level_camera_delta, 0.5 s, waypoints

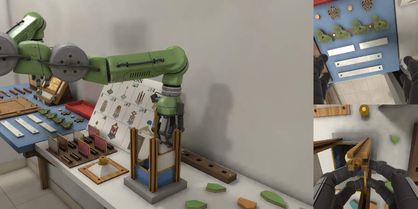R 37 418 931, -7 99 -8, 76 10 64, 0, tips 18 -8 146, 18 7 146, -18 7 146, -18 -8 146. L -519 338 1402, 0 100 0, 47 0 -88, 126, tips 18 74 147, 18 -74 147, -18 -74 147, -18 74 147. Base. Camera 561, 0 30 95, 100 -1 0

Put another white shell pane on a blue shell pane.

R500510500500500499501t500508496i500488495m500487494r500513494 L499500499500500500500 B500500500
